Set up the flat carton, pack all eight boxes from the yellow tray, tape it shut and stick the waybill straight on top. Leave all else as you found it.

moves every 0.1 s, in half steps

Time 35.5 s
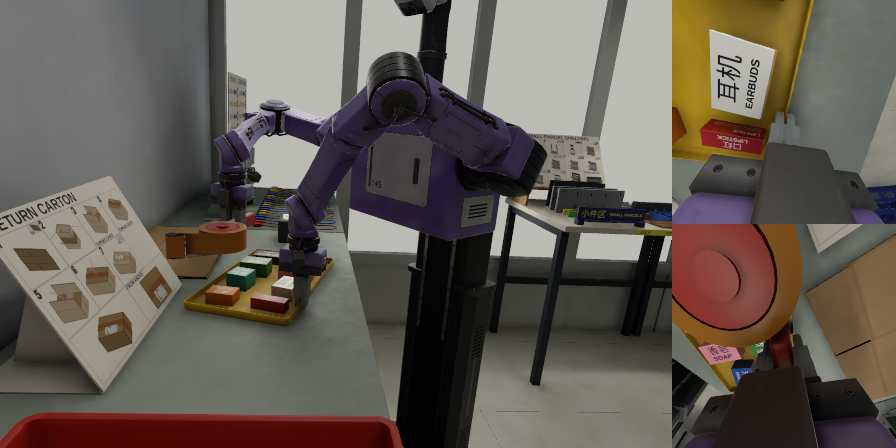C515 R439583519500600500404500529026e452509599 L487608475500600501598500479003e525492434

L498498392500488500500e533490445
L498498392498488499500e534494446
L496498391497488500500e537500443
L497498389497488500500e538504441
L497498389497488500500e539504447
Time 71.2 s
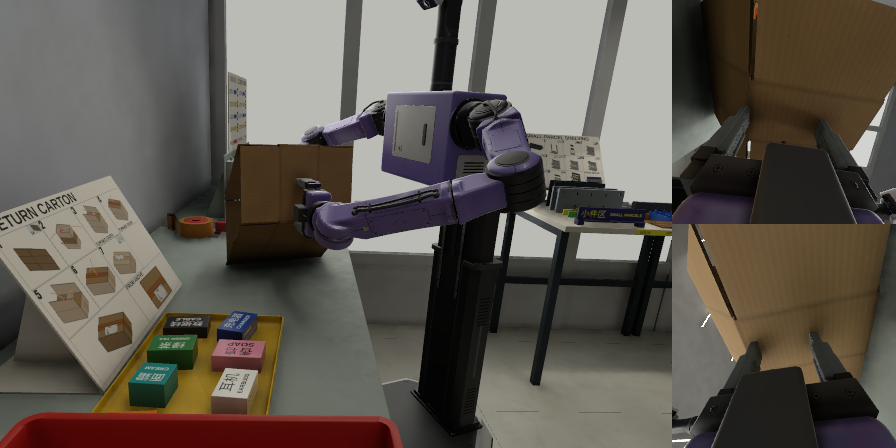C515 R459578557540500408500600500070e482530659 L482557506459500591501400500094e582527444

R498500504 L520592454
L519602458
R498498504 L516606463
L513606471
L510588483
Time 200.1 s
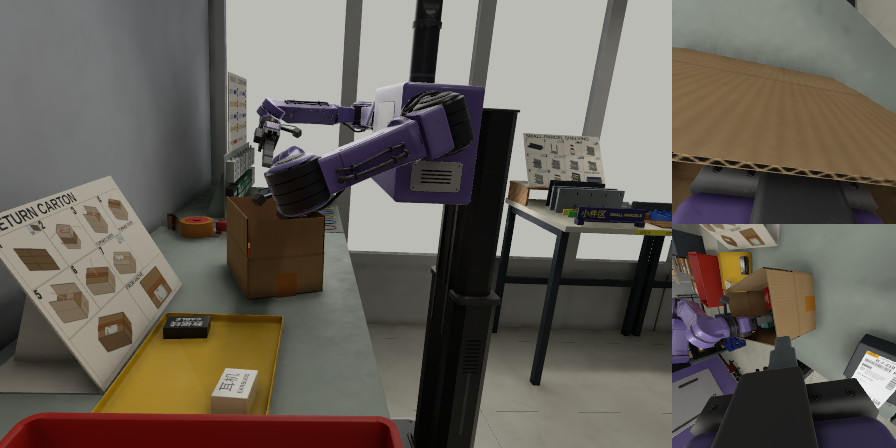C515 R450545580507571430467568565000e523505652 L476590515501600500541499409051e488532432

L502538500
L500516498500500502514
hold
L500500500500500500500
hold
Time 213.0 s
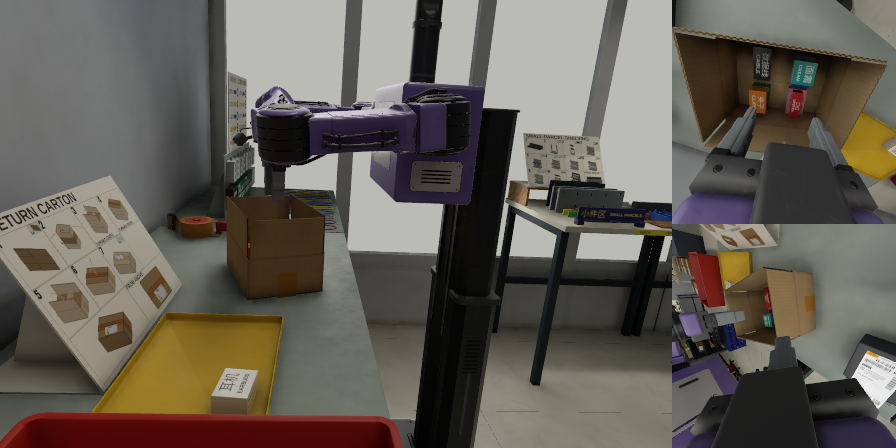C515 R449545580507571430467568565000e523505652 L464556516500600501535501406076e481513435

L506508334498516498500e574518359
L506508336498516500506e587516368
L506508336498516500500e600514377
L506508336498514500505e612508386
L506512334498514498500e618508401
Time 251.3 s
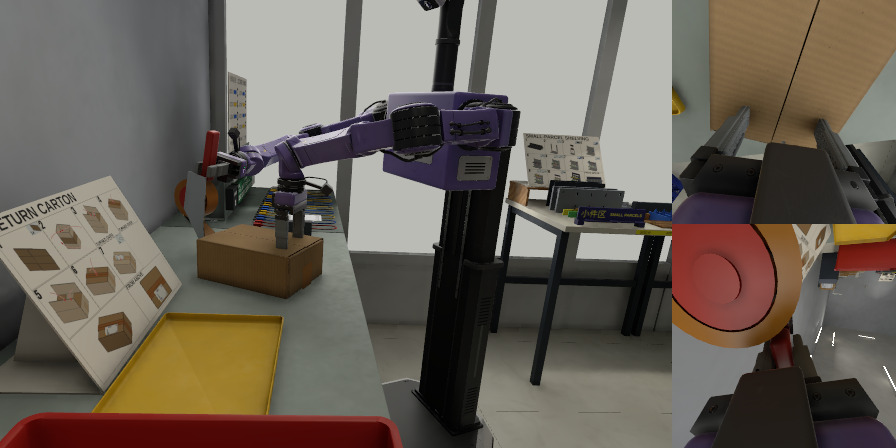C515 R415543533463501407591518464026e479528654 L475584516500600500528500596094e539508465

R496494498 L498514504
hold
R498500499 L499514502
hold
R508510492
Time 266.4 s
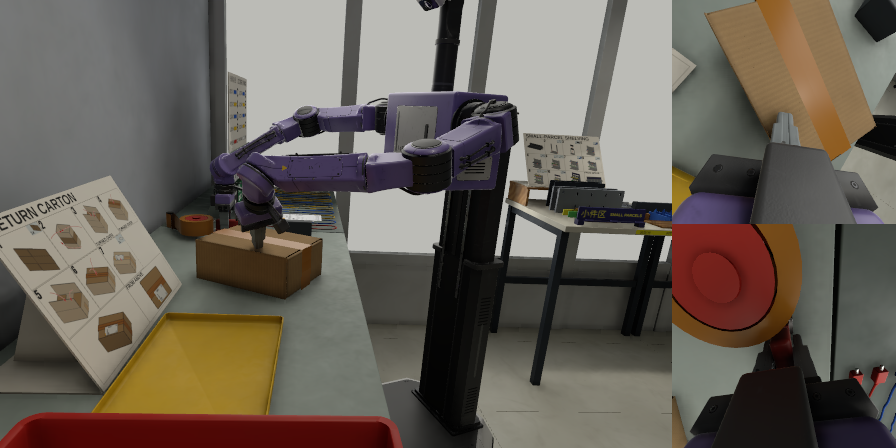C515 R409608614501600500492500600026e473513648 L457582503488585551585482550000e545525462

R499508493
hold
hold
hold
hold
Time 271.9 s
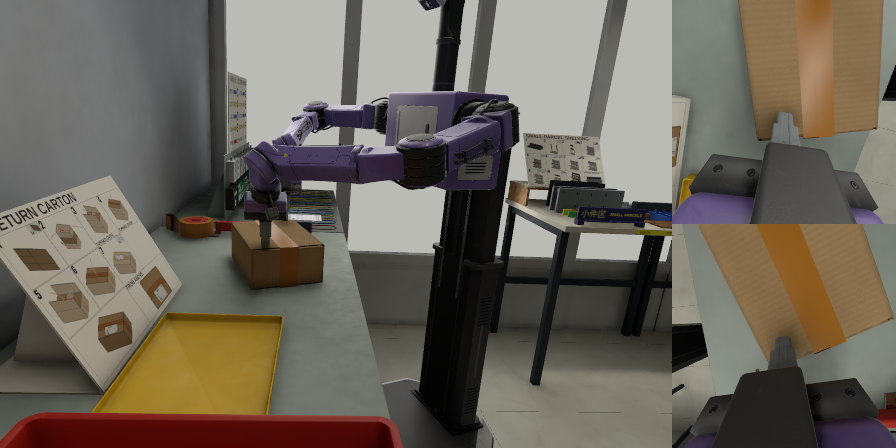C515 R467583567504594466401499485000e480508664 L460583509495594534599500515000e542523464

R561508521501500498500 L462512540
R560508518 L465512544e470508539
R541508512 L475512532e481510529
R521504507499500497540 L487508520502500501540e491512516
R505482509491500496500 L496486500510500502500
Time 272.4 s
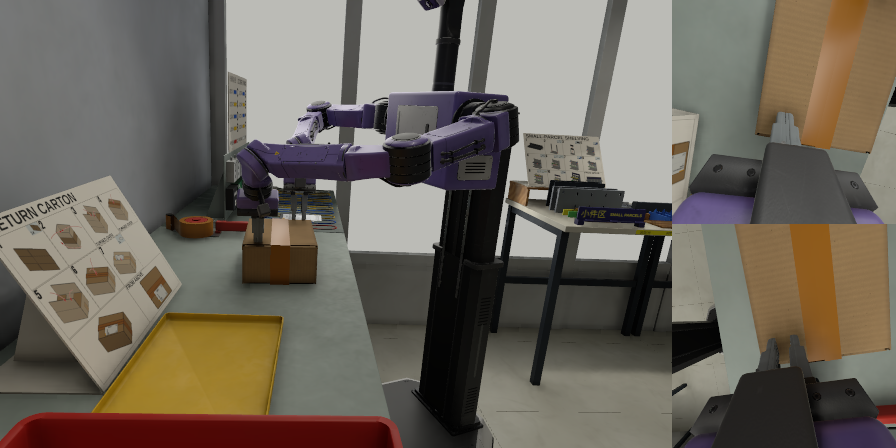C515 R476583570504594465401499485034e483508668 L455583516495594534599500514015e537523471

R501460513483500495500 L499464487519498502500
R497456512 L498460484519498502500
L502472495
hold
R500500500498500499500
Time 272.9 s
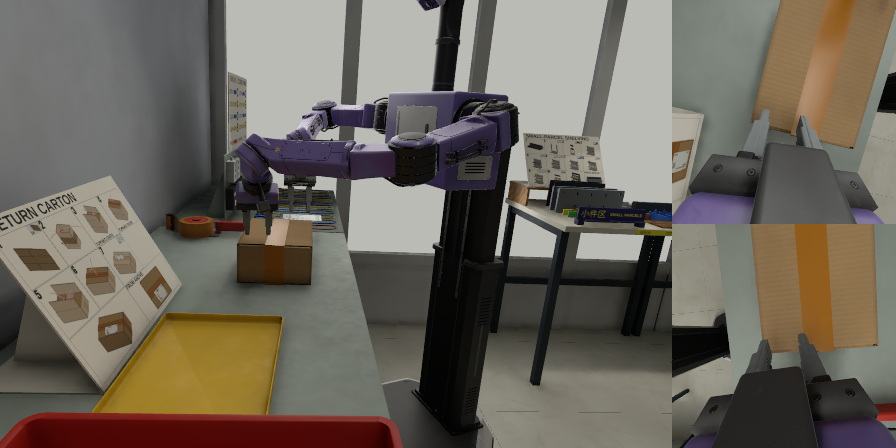C515 R476577572506591458401500485040e488507674 L455577514494591542599500515040e539523468

hold
hold
hold
hold
hold
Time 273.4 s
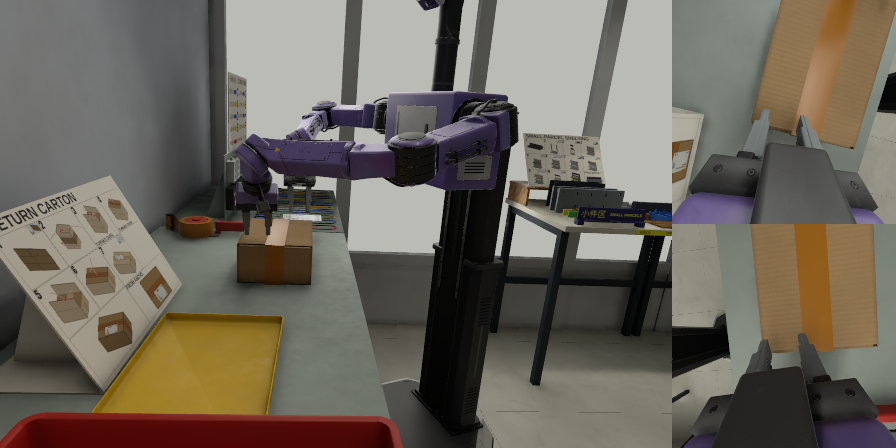C515 R476577572506590458401500485040e488507675 L455577514494591542599500515040e539523468

hold
R502500501
L499502502
hold
hold
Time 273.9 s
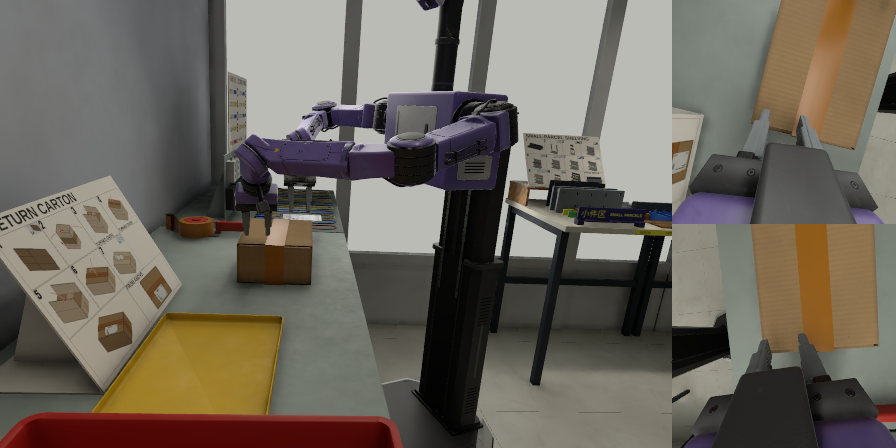C515 R476577572506590458401500485040e488507675 L455578514494591542599500515040e539523468

hold
R500468500500500500490e506498507 L506468487
R500440500 L515440472
R500432500 L530430441
R502452501 L547450418e553482445
R503470499 L556466398e564488441
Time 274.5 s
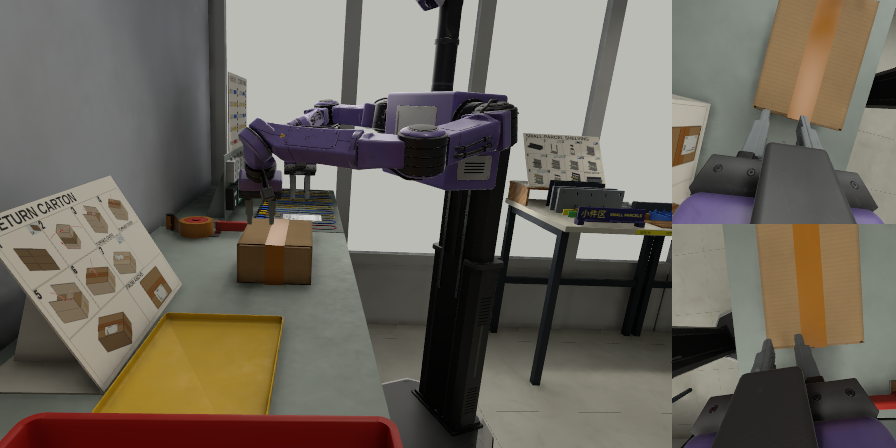C515 R476568572506590458401500485030e490505676 L459568506493591541599500516040e544518461

R501476498 L554474397e565496448
R498484499 L537482427e546494466
L520492465e523496484
R499500502
hold
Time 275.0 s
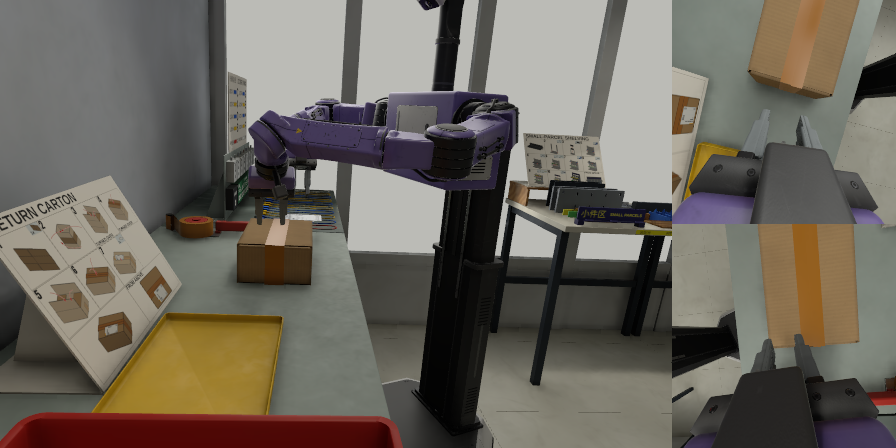C515 R476564572506590458401500485030e490504677 L467564492494591542599500515040e552517454

hold
B499500499
B493500492
B482500480
B467501465
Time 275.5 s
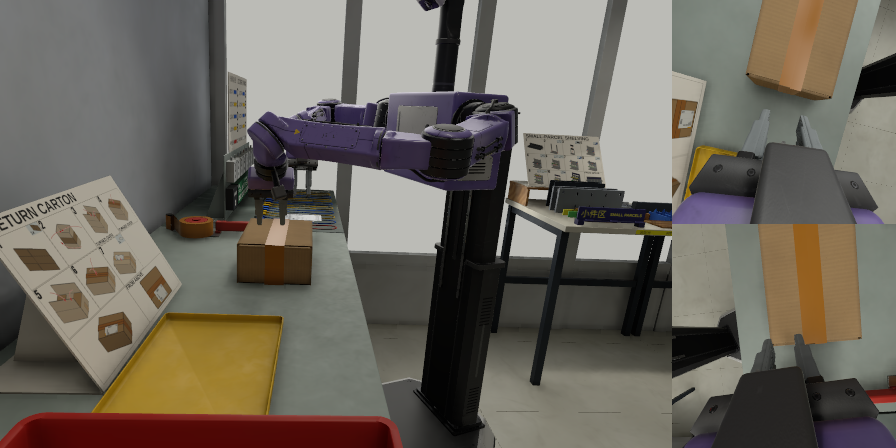C515 R477565574506591458401500487030e494504679 L466565495495590542599499513040e552517456

R508496508 L505494509 B454502452
B443503440
R508496507 L506494506 B436504434
B432504429
B432504429
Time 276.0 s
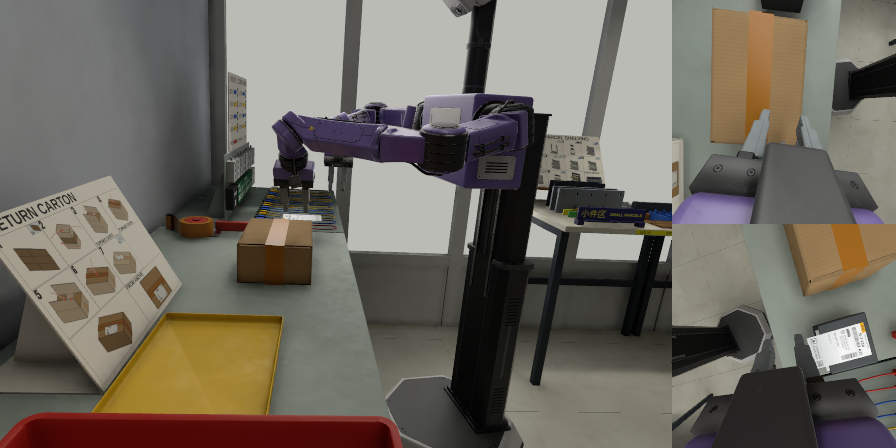C515 R502564602498590457400500505030e543504704 L477564526502591542600500495040e555517474

B434504431
B439504437
B448503446
B459502459
R494502496 B473501473
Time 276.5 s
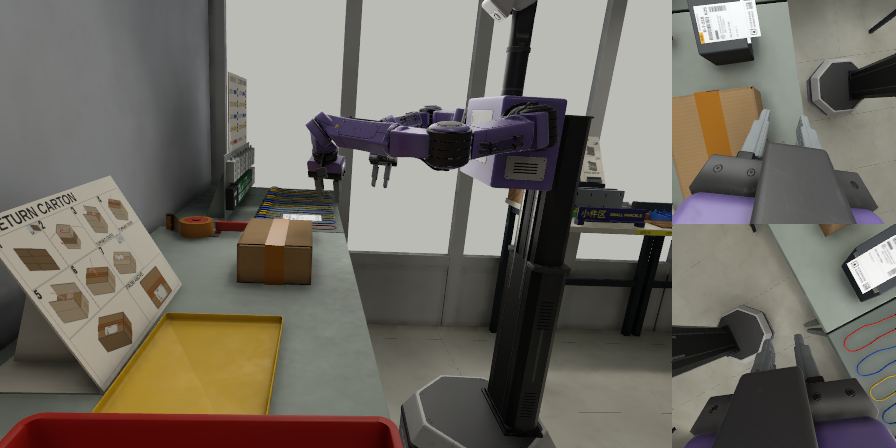C515 R541564630488590459404500528030e597504719 L500564562511591540596500473040e561517491

R492502494 L492506494 B487501488
R492502494 L492506494
hold
L498502498
hold
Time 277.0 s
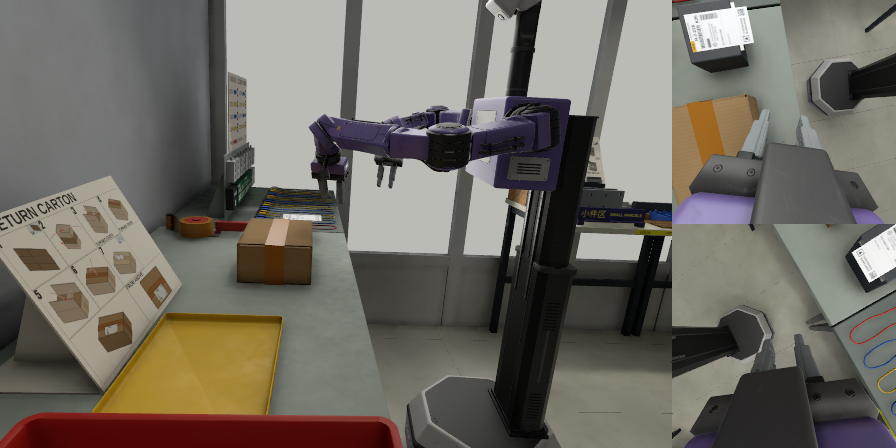C515 R544565631488590459404500529030e602504719 L501565564513591540596499471040e562517492

hold
L502498500
hold
hold
hold
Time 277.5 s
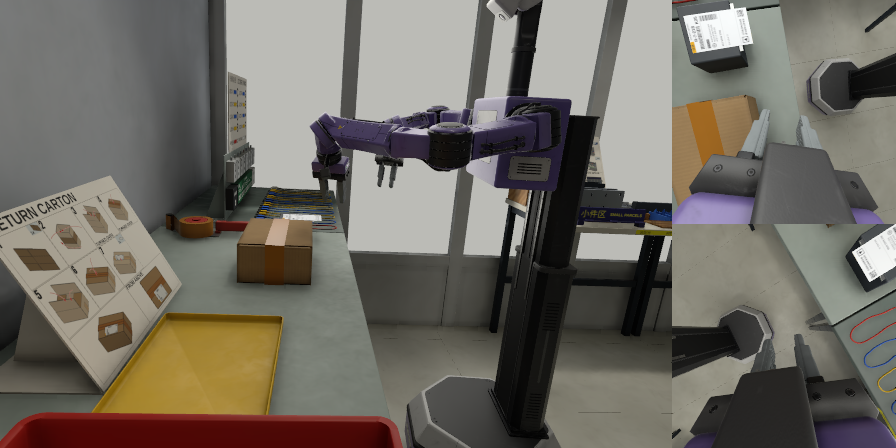C515 R544564631487590459404500529030e602504719 L501564564513591540596500471040e562517492

hold
B500500500
R500500496498500500500
R500500486494502498500
R499498472486502496500
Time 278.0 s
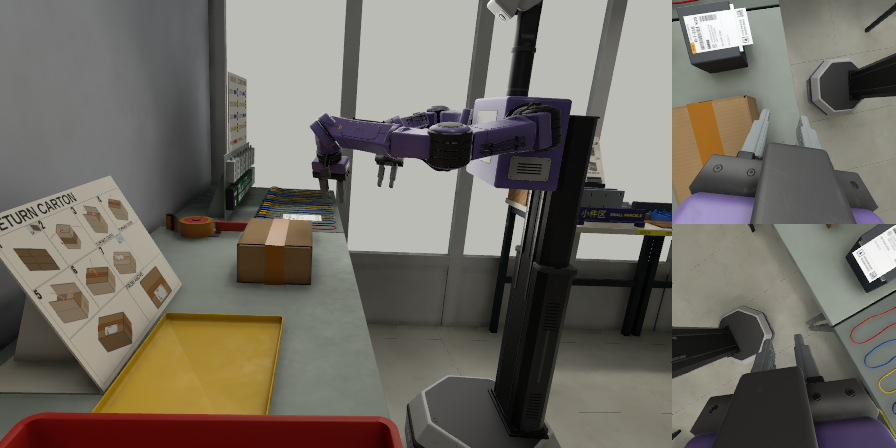C515 R544564630487590458405501530030e602504719 L501564564513591540596500471040e562517492

R501494454478506495500
R498490438468508493500
R495486420460512491500e478516493
R491480408452514490500e476522489 Le500500500
R485472400444518488500e474530487
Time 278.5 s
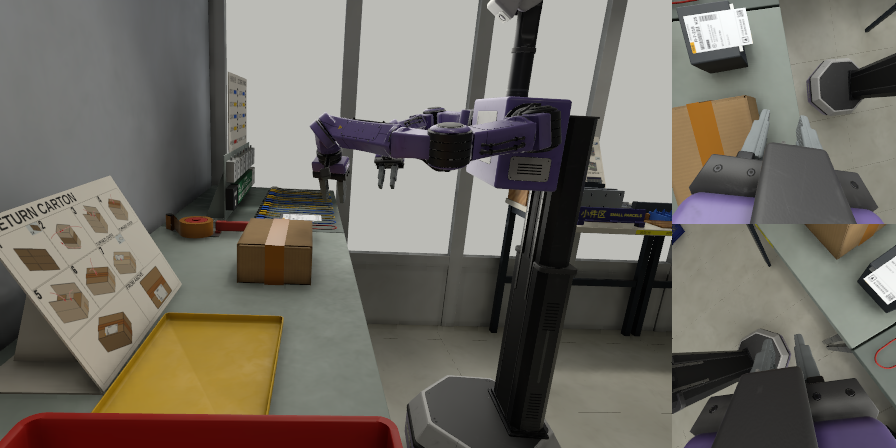C515 R544562616489578439407514534030e598507718 L501564564513591540596500471040e562517492

R477460397438524486500e472530485
R469452397431530484500e471538483
R457446403427538482500
R443442414425544480500
R430444432425550476500
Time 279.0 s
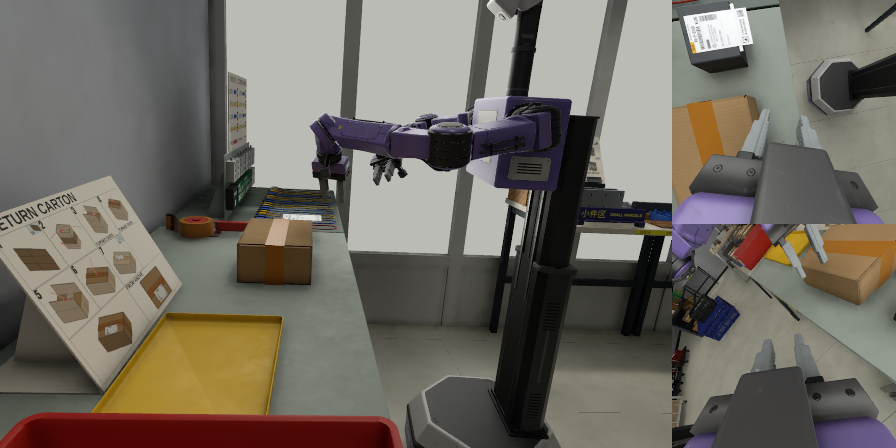C515 R536552595479542412420544540030e591514713 L501564564513591540596500471040e562517492

R416450453427556474500
R407462475429564472500
R402478497433570468500e483566469
R403500519437574466500e489570468
R407524539443574462500e497574468
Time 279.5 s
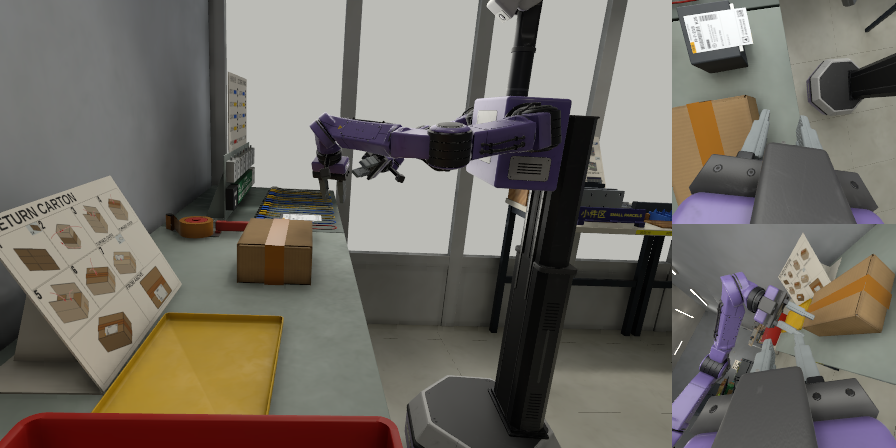C515 R519545589447507416449576539030e586527707 L501564564513591540596500471040e562517492

R416546557451576460500e501570468
R430566566457574457500e505568468
R448584572463572457500e507564468
R466594573469568457500e509558470
R482598571475562457500e511552472
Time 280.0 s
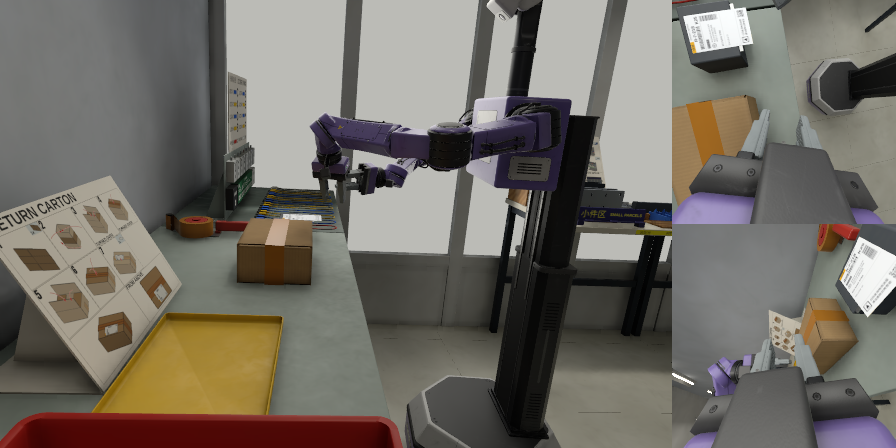C515 R502559603410508458499597522030e587541700 L501564564513591540596500471040e562517492

R496596564481556459500e513546474
R508590554485548462500e513542476
R513578544489540468500e511534480
R515562536491530476500e509526484
R513542524494522484500e508518490
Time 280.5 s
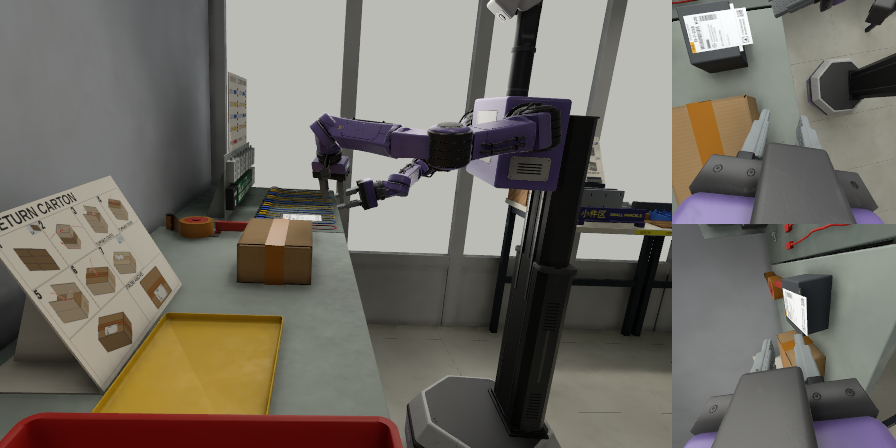C515 R503578614405530488530595506030e590549696 L501564564513591540596500471040e562517492

R508524514498512490500
hold
R500504502500502498500
R500500500
hold
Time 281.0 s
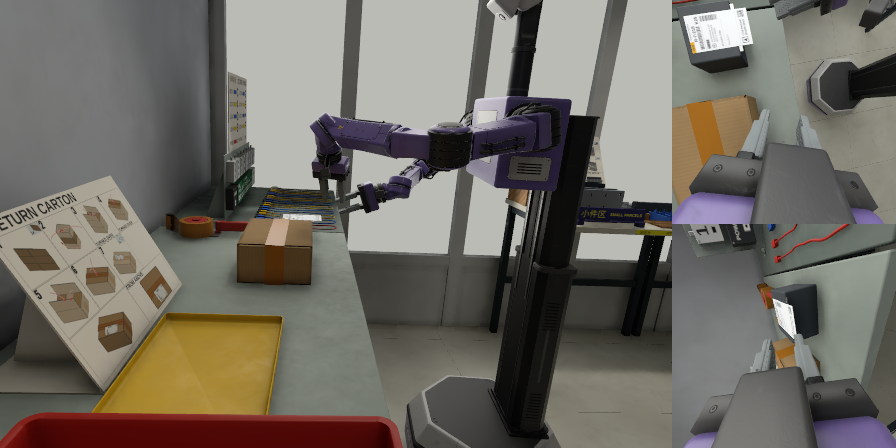C515 R504581616406534493534594503030e590550695 L501564564513591540596500471040e562517492

hold
hold
R472526495
R444548490
R426554490
R430540492e477512461
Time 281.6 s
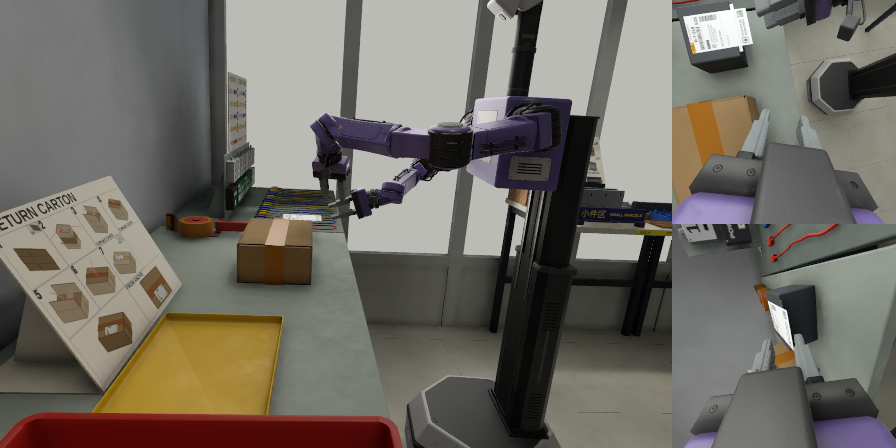C515 R496587615406534493534594502030e587552690 L501564564513591540596500471040e562517492

R444524496e483508471
R460516497e487506476
R478508499e492502488
hold
R498500500
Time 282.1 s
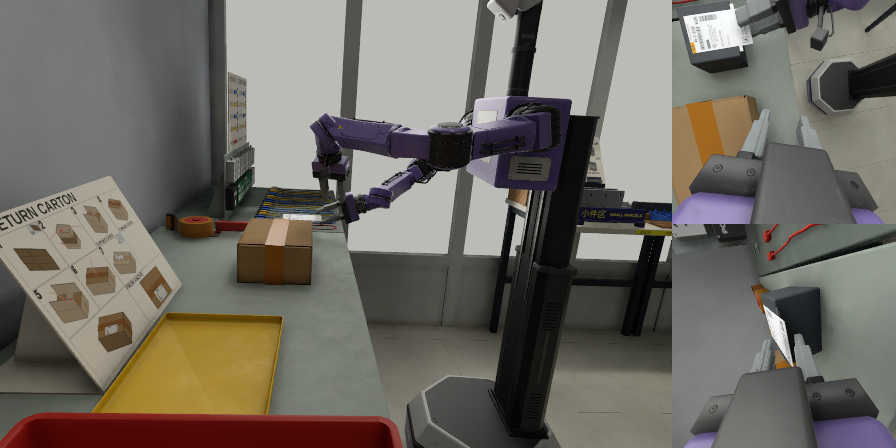C515 R488591614406534493534594502030e585553686 L501564564513591540596500471040e562517492

hold
R500498500500500500470
R500500500
hold
hold
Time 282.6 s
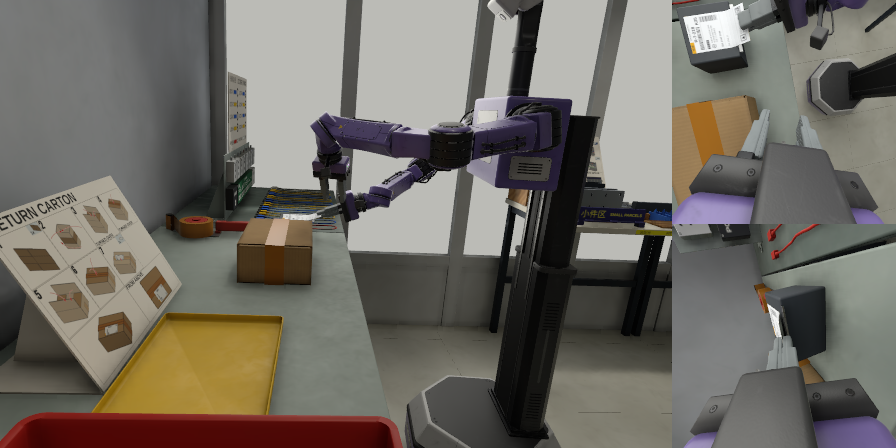C515 R487589614406532493532595502000e584553686 L502564564512591540596500471040e562517492

hold
hold
hold
R514500502
R526486501
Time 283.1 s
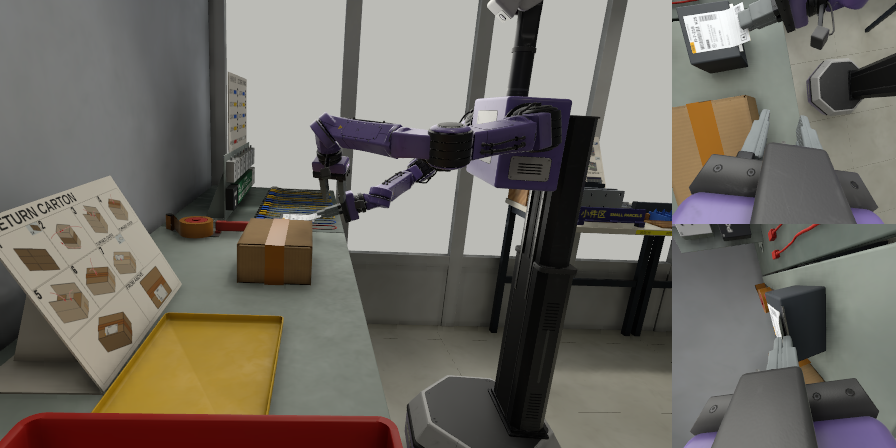C515 R487589614406532493532595502000e585553686 L501565564513591540596500471040e562517492

R540462503
R548436505
R548416505e507476534
R546404503e505474532
R548390502e503468532
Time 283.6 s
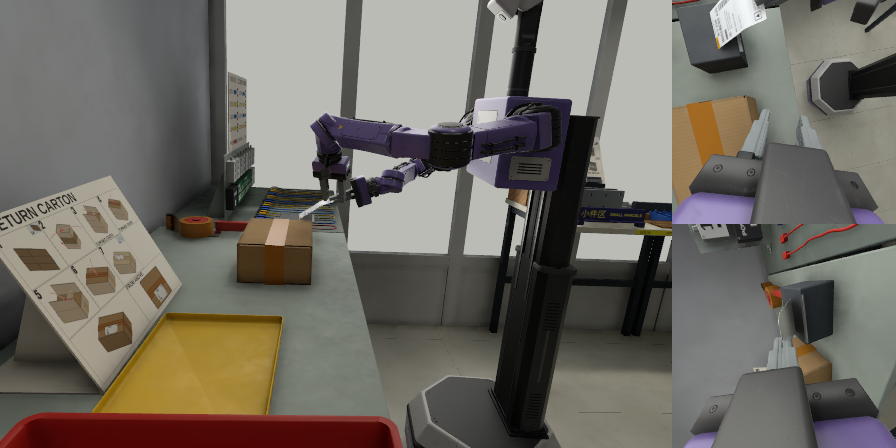C515 R497576615406534493534594502000e586549693 L502564564513591540596500471040e562517492

R550382502e497462530
R540410503e497472522
R524452501
hold
R498498500
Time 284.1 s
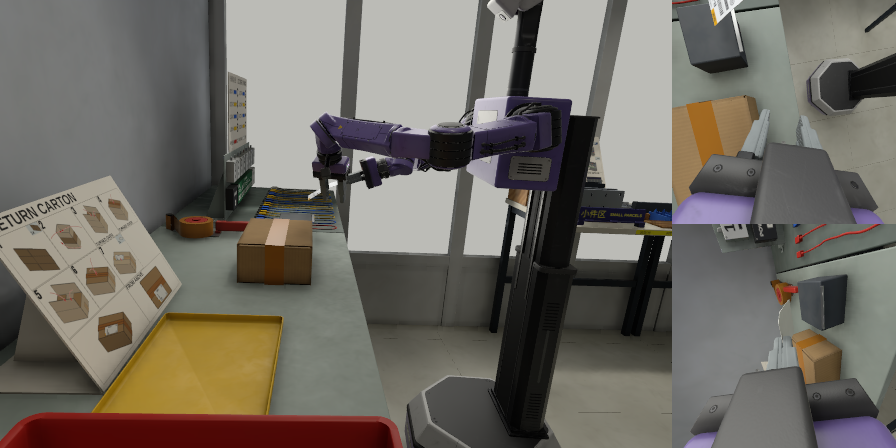C515 R504560615406534493534594502000e586544697 L501564564513591540596500471040e562517492

hold
hold
hold
R502498500
hold
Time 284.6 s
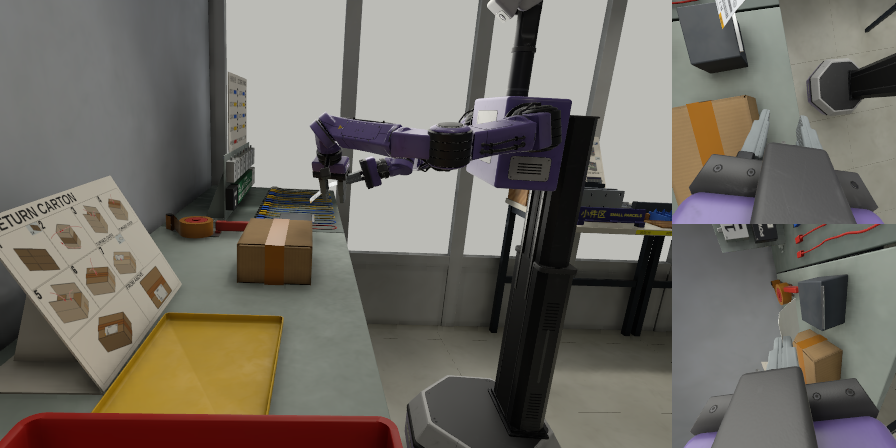C515 R504560615406534493534594502000e586544697 L501564564513591540596500471040e562517492

R500498500
hold
hold
R482480499500484512500 L501494516496476494493
R464462495501470524500 L499490532490450488487
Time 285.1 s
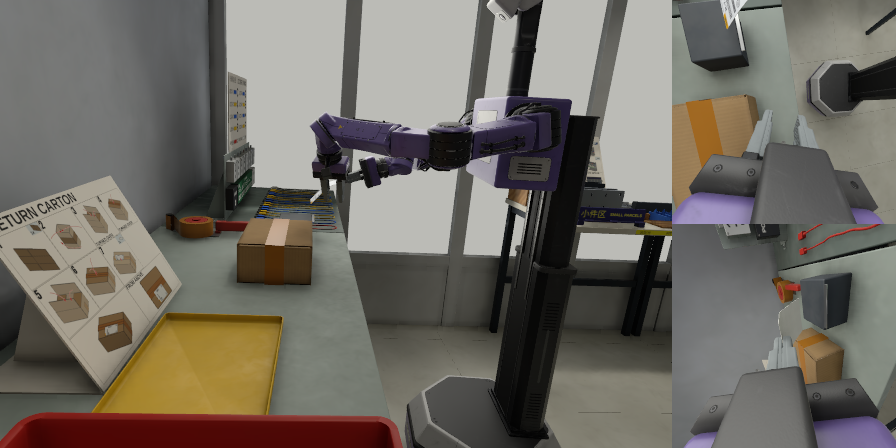C515 R503558615406531489531595504000e586543698 L501564565511591540597498477027e562517492

R456452497501456532500 L498486548485430482500
R466456497499450528500 L498486550485426482493e485476522
R480464501499446522500 L498484550485428482500
R494470500501444518500 L499484548485428482493
R508480506502442512500 L499486546485426482500
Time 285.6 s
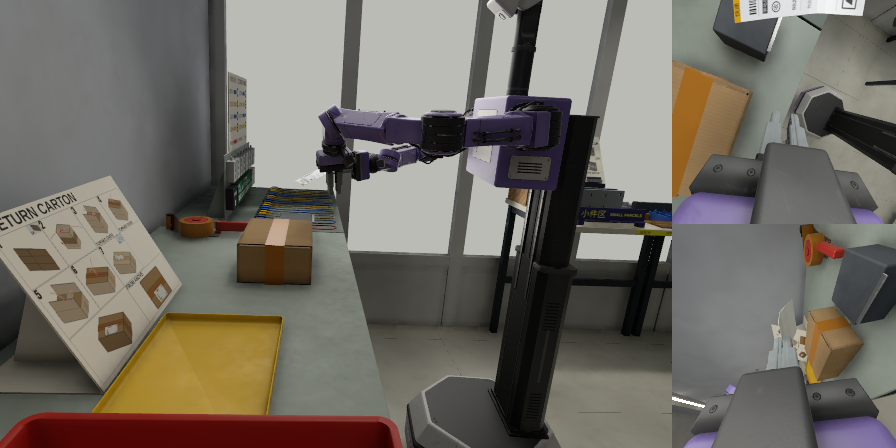C515 R497550614412514454510599511000e592536707 L501561576504594534593485533013e559510497

R522488511504440506500 L499486546485426482495e481466539
R535498523508440498500 L499486546485426482500
R547504531510442492500 L499484548485428482494
R557510544512444486500 L499484546485428482500
R566514554511446482500 L499484542486430484500e488466554
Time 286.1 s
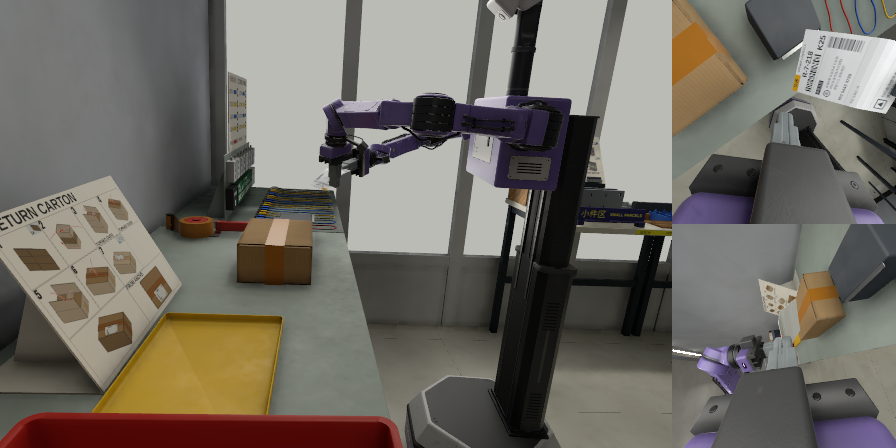C515 R506550620440520423506598521000e599521716 L501558586501597524559480578000e555502507

R576520568515448478500 L501490530490450488500
R578524574517452473500
R558520556515468480500
R529512529
R508504506504494496500
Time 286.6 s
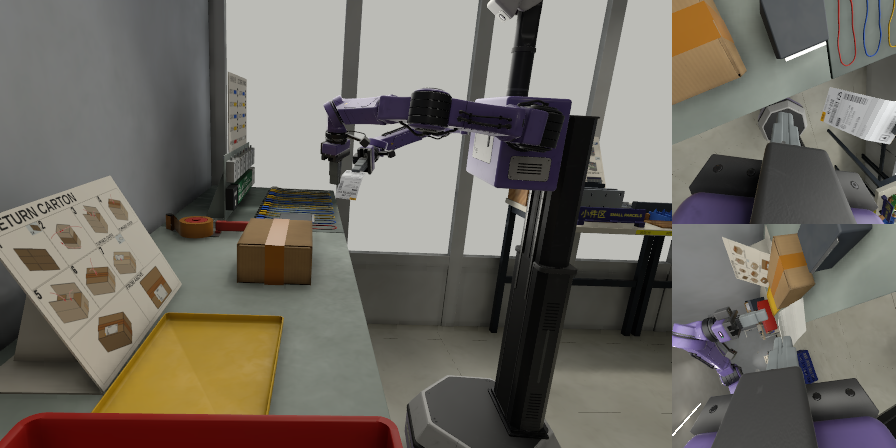C515 R518554631464534413513594532000e606510721 L501557589501598520544482588000e553499513

L500500498
R500500500
B501500501
B507500507
B519500520
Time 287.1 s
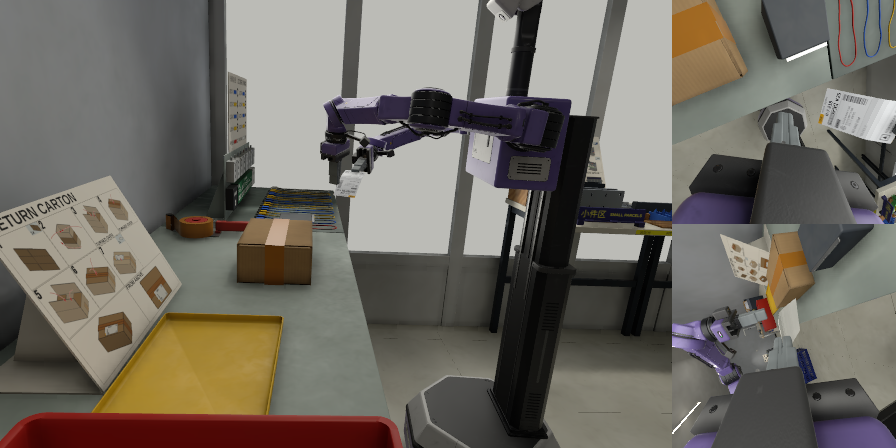C515 R517553631465535413512594532000e605510720 L500557588500598520544482588000e553499512

B533501535
R488506494 L490506494 B546502549
B556503559
R492504494 B564504566
L498500496 B568504571
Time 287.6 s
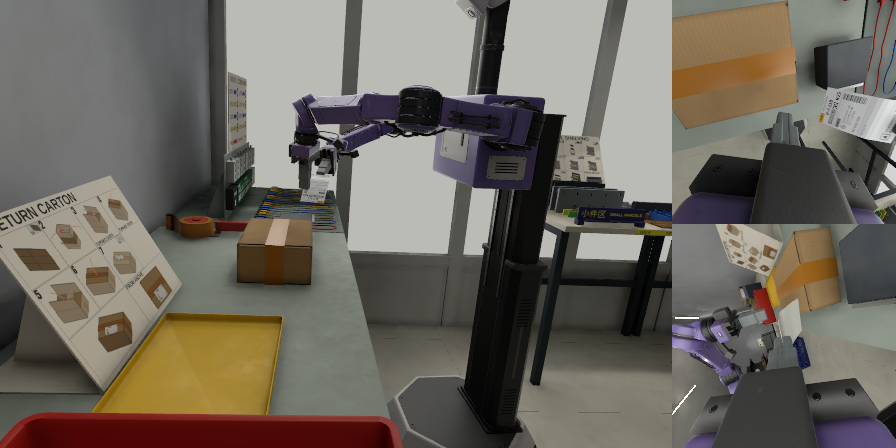C515 R485554604483535408506594534000e560510711 L477557558497598520526482595000e545499497

B569504572
B566504569
B561504564
B552503554
B540502541
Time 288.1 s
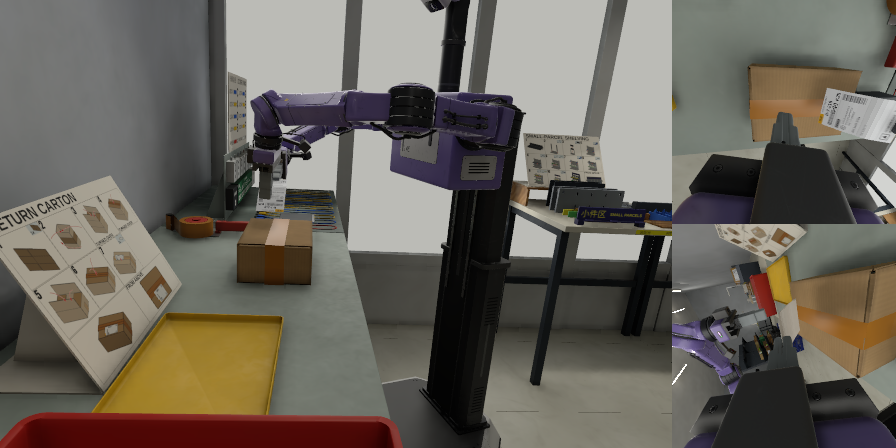C515 R455554566504535406499594535000e503510686 L457557520493598519505481598000e537499474

L507496505 B526501526
R508494508
R507494510 L507494510
hold
hold
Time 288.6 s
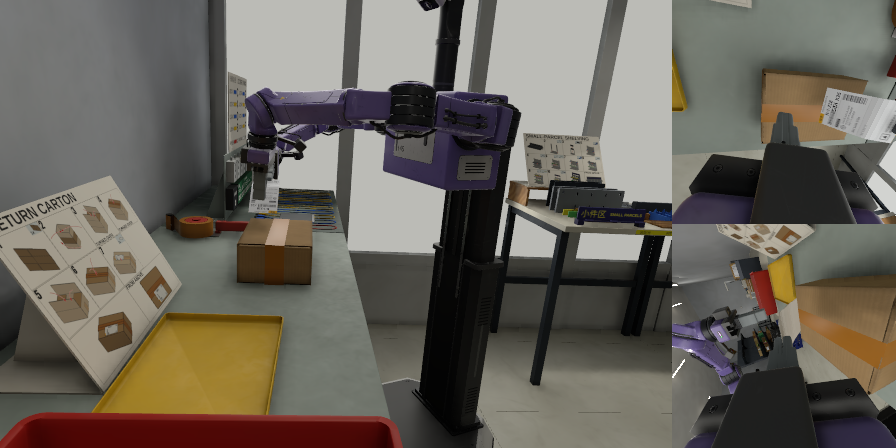C515 R452553561506535406497594535000e493510679 L456557515492598519502481598000e536499469

R499502497
hold
hold
hold
hold
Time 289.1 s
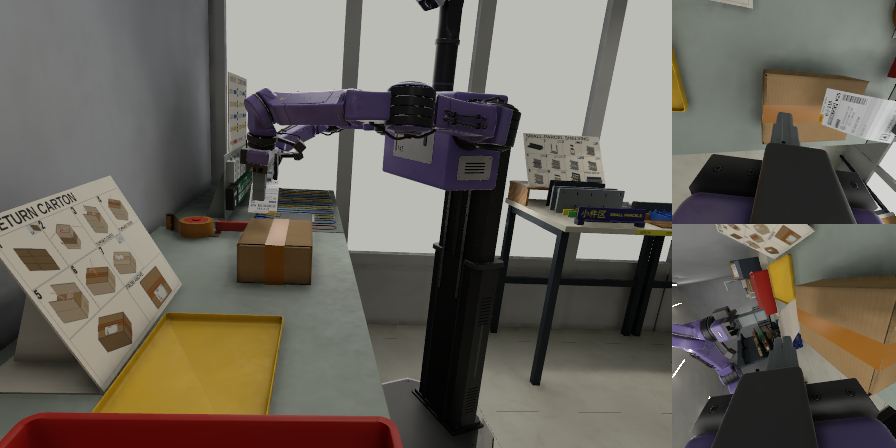C515 R452554561506535406497594535000e493510679 L455557515492598519502481598000e536499469

R502508481 L502506501
R503516460 L499512497
R504524443 L499518497
R503524444 L499516497
R502528455 L502514501
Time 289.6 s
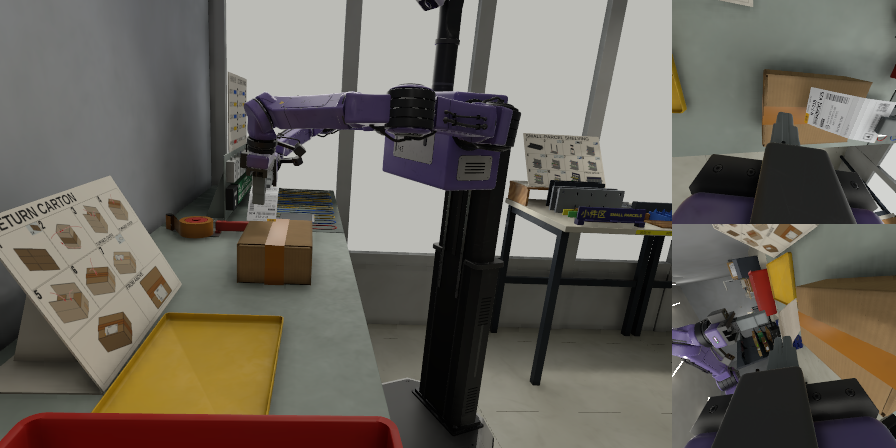C515 R453558552507535406497594535000e488512674 L455559514492598519502481598000e536500469

R502534470 L502508501
R503544484498500499500
R500548496
R499548506
R498544514 L500500500
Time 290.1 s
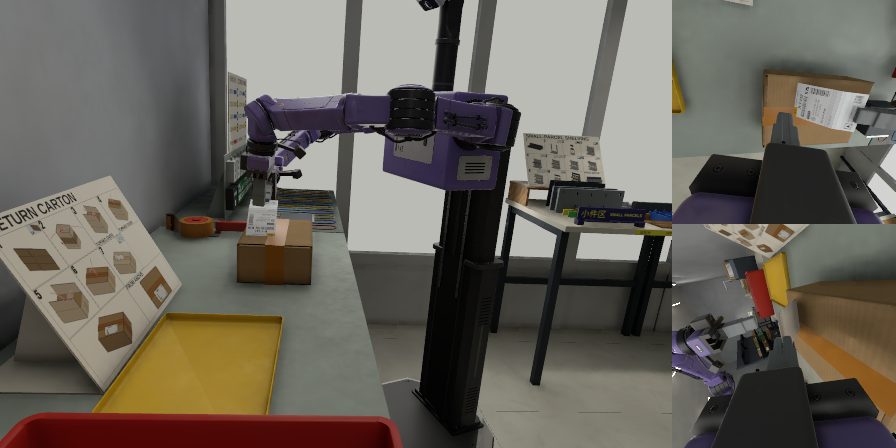C515 R453567549507534406498594534000e485516670 L455560515492598519502481598000e536500469

R500542520
R500540520 L501502503
R499536517 L500512511
R501534513 L498524523
R500530511 L498534534
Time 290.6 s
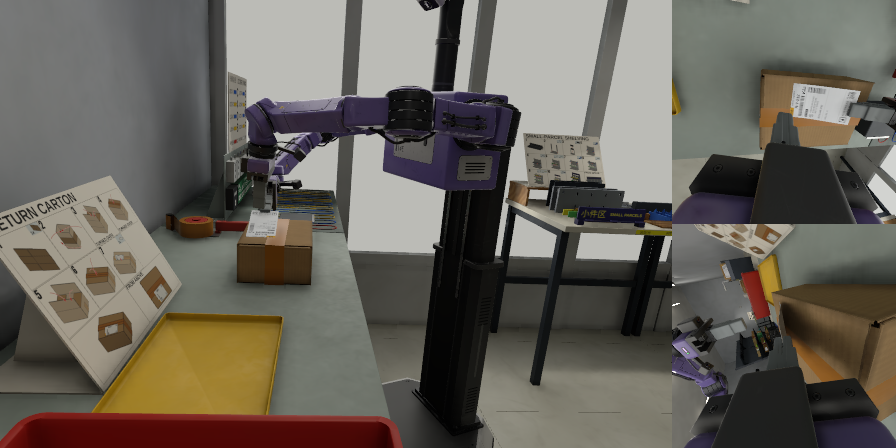C515 R453575553507534406498594534000e486520670 L455563517492598519502481598000e535501470

R498528510 L497542542
R499524508 L497552551e483530523
R499522506 L498562558
L498570558
L498574549
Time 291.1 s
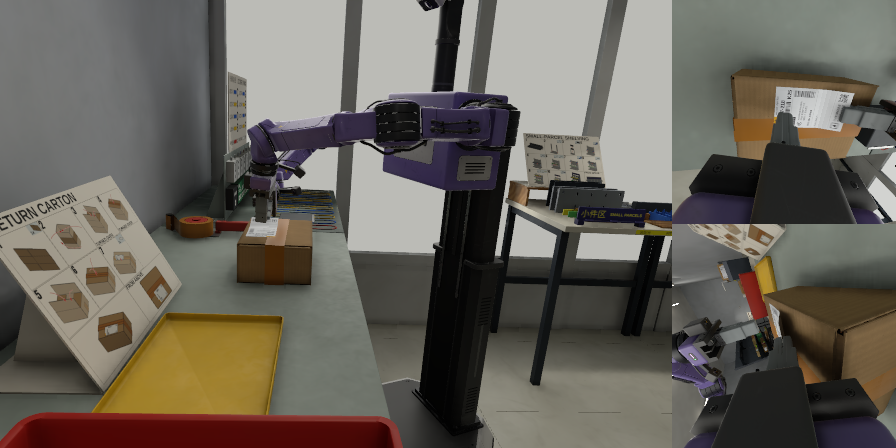C515 R453580554507534406498594534000e487522670 L455574527492598519502481598000e531507476

L497564531
L500550515
L498526504
R502500501500502500510 L501512498
R502498501500502500508
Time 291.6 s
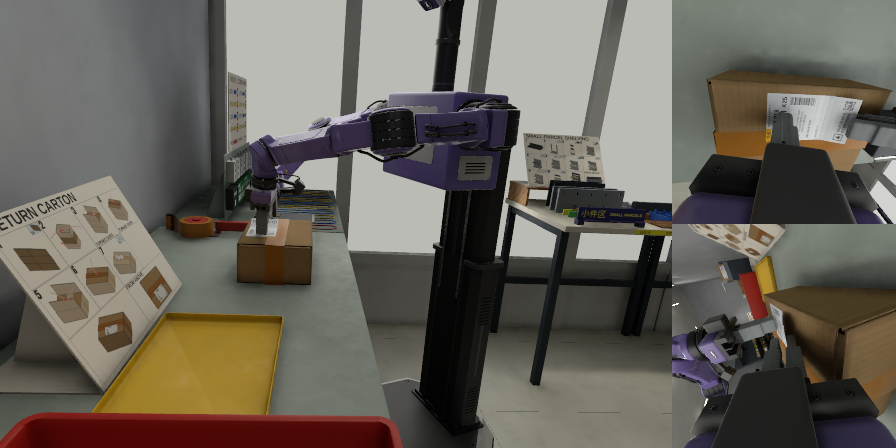C515 R453580554506534406498594534010e487522670 L454583531492598519502481598000e529511479

R499496502500500500503
R498494499
R498492504
R499488522
R496482544
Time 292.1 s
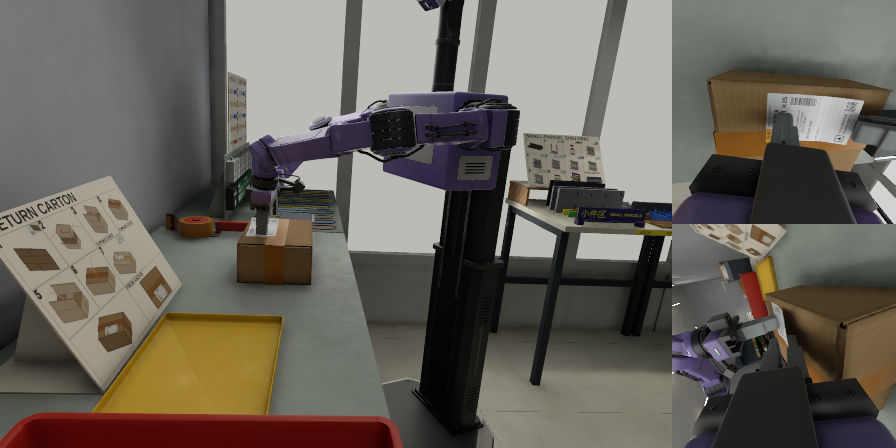C515 R453579555507534406497594534013e487521671 L454583531492598519502481598000e529511479

R495478561
R491474564 L500502500
R471466555 L499496502e500502500
R449458545 L500488504e503502497
R431452537e501488503 L499482506e501496498
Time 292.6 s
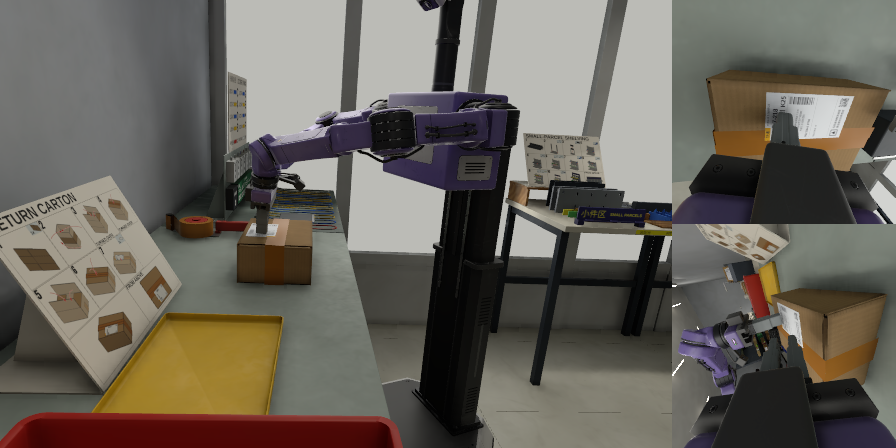C515 R447571569506534406498594534013e492516678 L454582532492598519502481598000e529511479

R431452533 L500480511
R451468522 L498486534
R475482511 L496494557
L496512557
R500500500 L497526540
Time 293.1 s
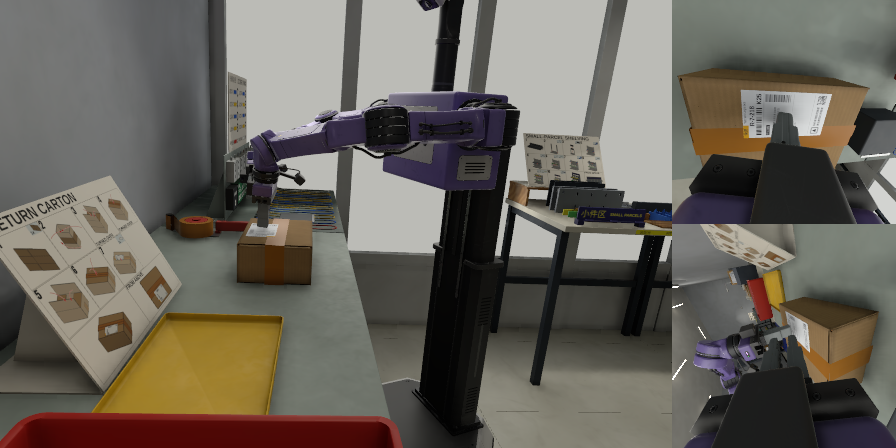C515 R439566573507534406498594534013e492515678 L454580540492598519502481598000e527510484

L500526520
L500512509
L500488509e499504502
L499476522e497498507
L496476544
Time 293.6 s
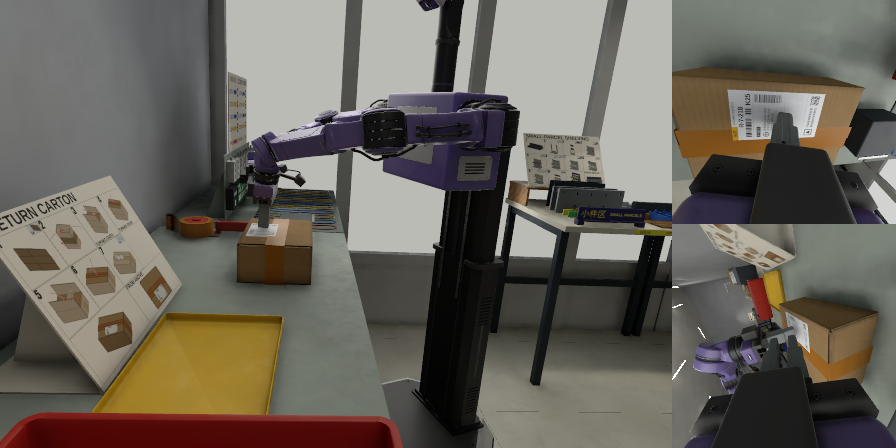C515 R439566572507534406498594534013e492515678 L454581544492598519502481598000e526511486

L496488557
L498512554
L499526537
L497526516
L498514504
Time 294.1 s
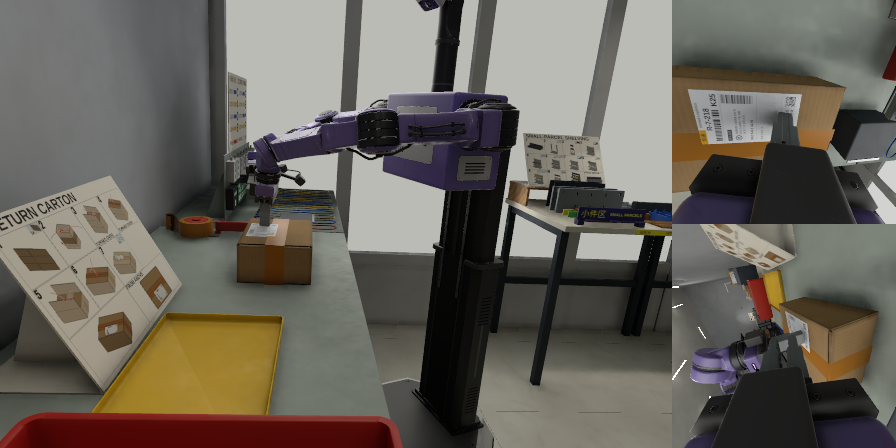C515 R439566573507534406498594534013e492515678 L453583553492598518502482598000e523512494

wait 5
R498502499
hold
hold
hold
R498500499 L500508500
L500510500
